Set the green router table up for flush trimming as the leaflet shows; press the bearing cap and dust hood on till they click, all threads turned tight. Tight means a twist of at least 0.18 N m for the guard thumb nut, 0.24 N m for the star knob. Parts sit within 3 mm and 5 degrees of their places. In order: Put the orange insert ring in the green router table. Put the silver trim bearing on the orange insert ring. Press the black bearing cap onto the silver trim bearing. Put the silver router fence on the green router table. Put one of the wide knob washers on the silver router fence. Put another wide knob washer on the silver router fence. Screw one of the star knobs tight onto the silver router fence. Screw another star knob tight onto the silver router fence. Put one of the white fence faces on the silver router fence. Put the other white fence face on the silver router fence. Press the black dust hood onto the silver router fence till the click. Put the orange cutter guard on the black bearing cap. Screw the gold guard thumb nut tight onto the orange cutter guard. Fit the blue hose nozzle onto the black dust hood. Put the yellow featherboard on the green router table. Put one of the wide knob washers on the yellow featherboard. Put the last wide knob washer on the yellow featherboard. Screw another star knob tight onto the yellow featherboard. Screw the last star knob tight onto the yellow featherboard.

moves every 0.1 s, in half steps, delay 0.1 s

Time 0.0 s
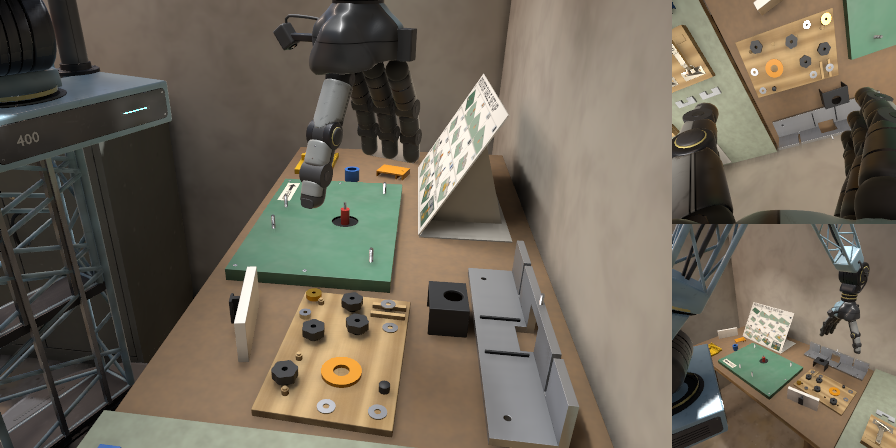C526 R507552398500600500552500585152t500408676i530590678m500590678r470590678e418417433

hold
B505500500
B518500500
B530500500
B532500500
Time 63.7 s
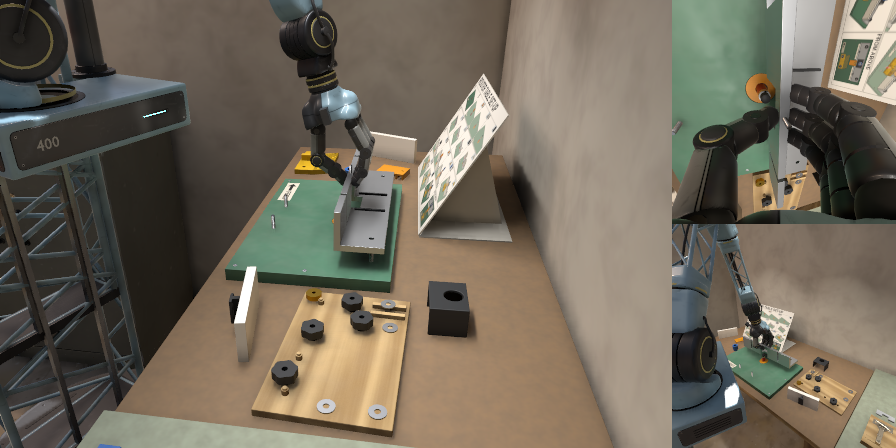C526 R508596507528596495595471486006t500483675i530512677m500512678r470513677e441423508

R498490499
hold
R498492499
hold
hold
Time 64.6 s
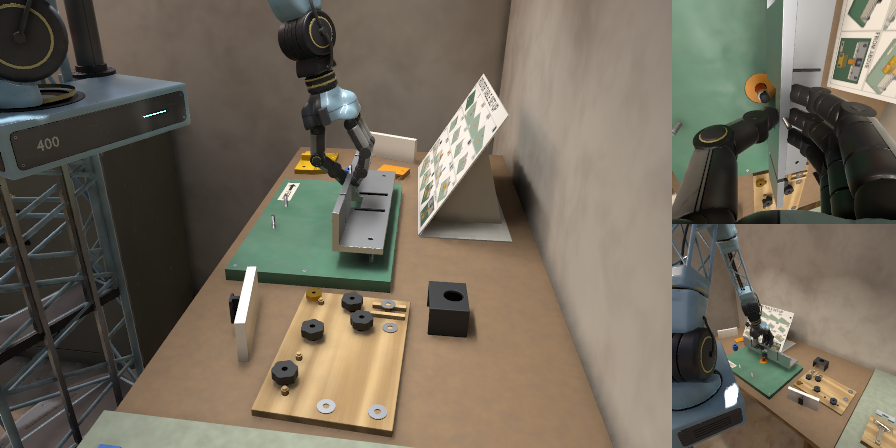C526 R508596507529595495594470484006t500483675i530512677m500512678r470513677e441423508

R498502496
R498504499
R497504500
R497504500
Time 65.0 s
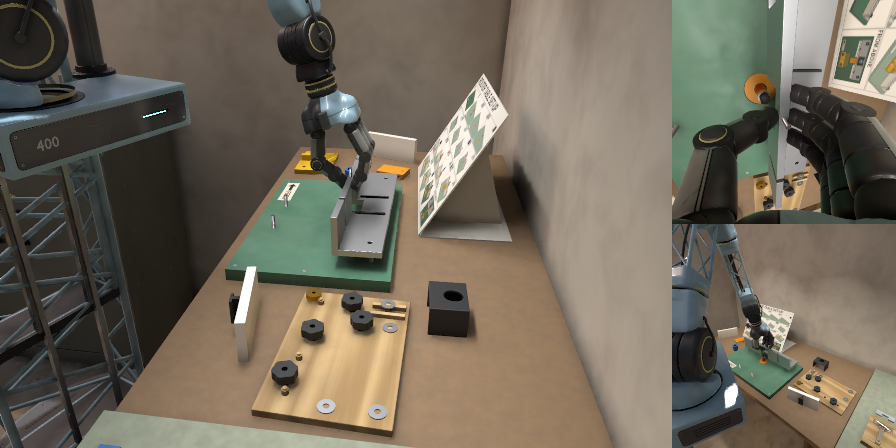C526 R508598507530595495594470484006t500482675i530512677m500511677r470512677e442424510

R498506499
R500506497m500481490r500484492
R500508497
R498506499
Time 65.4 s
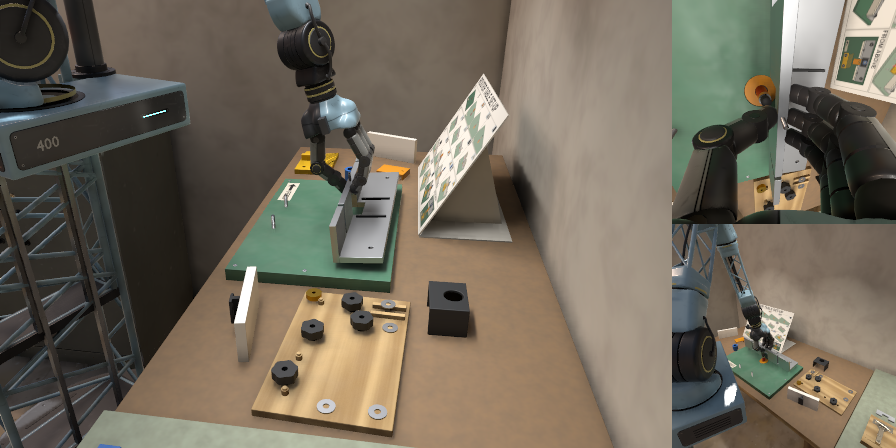C526 R508600507530595496594470484006t500481675i530511676m500511677r470511676e443426512

R497504500
R500506500
R500510500t500525489i500486494r500486493
R500494500500500497500
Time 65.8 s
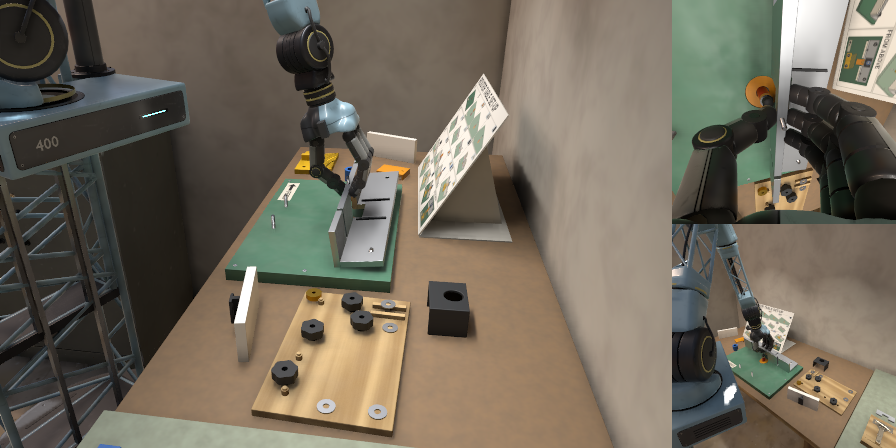C526 R507601507530595496594469484006t500481675i530511676m500510676r470510675e444427513

R503492500498500499500
hold
hold
hold
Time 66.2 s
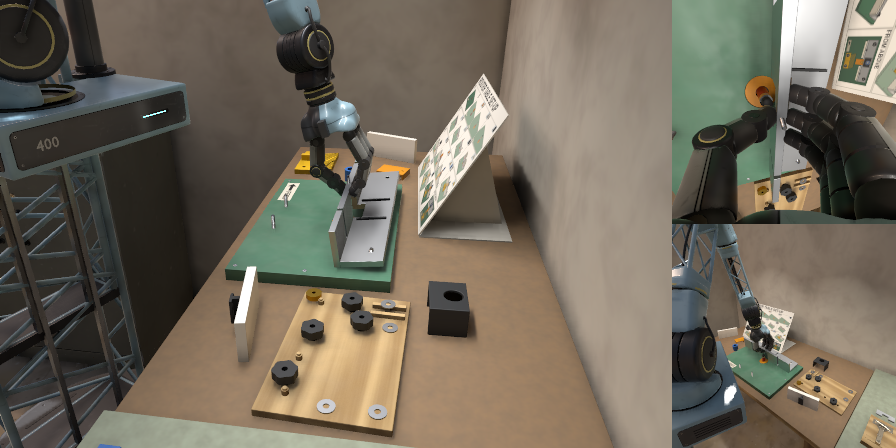C526 R508601507530595496594469484006t500481676i530511676m500510676r470510676e444427513

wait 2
R500488500
R500480500
R500474500
R497474500
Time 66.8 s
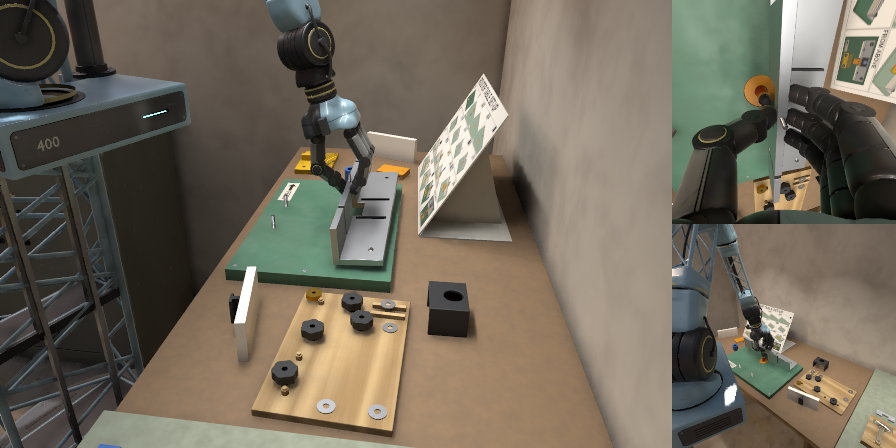C526 R508599507530595496594470484006t500481676i530511676m500510677r470511676e443426512

R497474500
R498474499
R499480502
hold
